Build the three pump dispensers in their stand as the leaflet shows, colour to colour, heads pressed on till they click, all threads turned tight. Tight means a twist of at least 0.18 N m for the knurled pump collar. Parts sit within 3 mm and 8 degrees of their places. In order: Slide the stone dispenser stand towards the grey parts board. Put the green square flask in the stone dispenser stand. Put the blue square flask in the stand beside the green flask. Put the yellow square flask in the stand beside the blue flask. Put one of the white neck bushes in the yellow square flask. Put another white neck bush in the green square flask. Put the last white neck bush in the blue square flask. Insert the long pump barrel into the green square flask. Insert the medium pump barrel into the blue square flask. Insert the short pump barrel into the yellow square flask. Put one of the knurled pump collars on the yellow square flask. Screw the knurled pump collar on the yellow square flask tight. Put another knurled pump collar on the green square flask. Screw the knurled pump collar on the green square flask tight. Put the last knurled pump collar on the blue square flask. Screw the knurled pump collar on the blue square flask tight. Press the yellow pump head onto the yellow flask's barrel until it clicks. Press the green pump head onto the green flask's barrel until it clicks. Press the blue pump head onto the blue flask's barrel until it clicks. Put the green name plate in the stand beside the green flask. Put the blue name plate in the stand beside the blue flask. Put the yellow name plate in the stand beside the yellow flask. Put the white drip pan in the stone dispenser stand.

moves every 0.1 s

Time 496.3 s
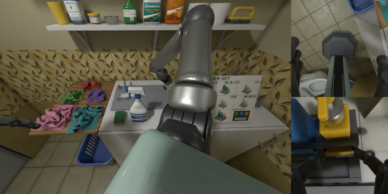C542 R564623396563577509505507400046t500467645i523588640m500531647r477587641e545509354 L402568275500600499550500587126t500576645i523426647m500426647r477426647e414486199 E439542

hold
R501500498
hold
R500500498
R500500498
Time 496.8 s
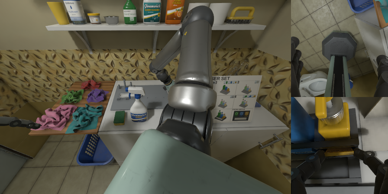C542 R564624396563577509505507400046t500467645i523588640m500531647r477587641e545509354 L402568275500600499550500587126t500576645i523426647m500426647r477426647e414486199 E439542

hold
R501499498498500500500
R501500498497501500500
R501500499497501500500
R501500500496501500500
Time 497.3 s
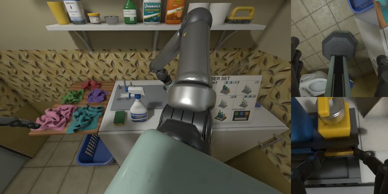C542 R564624396563577505504504400046t500466645i523588640m500530647r477587641e545510355 L402568275500600499550500587126t500576645i523426647m500426647r477426647e414486199 E439542

R500498498501500500500
hold
hold
hold
hold
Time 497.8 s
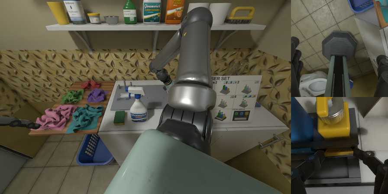C542 R564624396563577506504504400046t500466645i523588640m500530647r477587641e545510355 L402568275500600499550500587126t500576645i523426647m500426647r477426647e414486199 E439542

hold
R501499499
hold
R502499499498500500500
R502500500497500500500
